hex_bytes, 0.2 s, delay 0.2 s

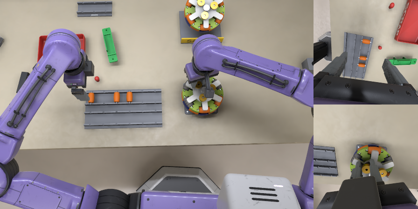R 138 865 338, 1 100 0, 95 0 31, 23. L -219 788 307, 0 100 0, -3 0 100, 94. Base. Camera 963, 0 96 29, 100 0 0

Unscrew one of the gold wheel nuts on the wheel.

7F17CC7FF7FD7EC2AFC96800800800800800800000800800800
